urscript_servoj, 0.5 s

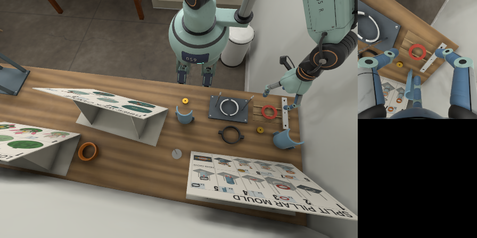R joints -49 27 104 -8 45 -36, 313 367 129, 0 -1 -100, 0 100 -1, 85, tips 0 -52 147, 43 25 147, -43 25 147. Torso joints 281. Base. Camera 673 51 731, -32 -11 -94, -16 99 -6
servoj([-0.8471, 0.4787, 1.8065, -0.1412, 0.7831, -0.6263])
rq_move(102)
set_thumb([0.000, -0.052, 0.147])
set_index([0.043, 0.025, 0.147])
set_middle([-0.043, 0.025, 0.147])
set_torso([0.281])
set_base([0.000, 0.000, 0.0000])

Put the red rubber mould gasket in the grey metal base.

servoj([-0.8189, 0.6203, 1.7299, -0.1477, 0.7068, -0.6435])
rq_move(94)
set_thumb([0.000, -0.054, 0.147])
set_index([0.046, 0.026, 0.147])
set_middle([-0.046, 0.026, 0.147])
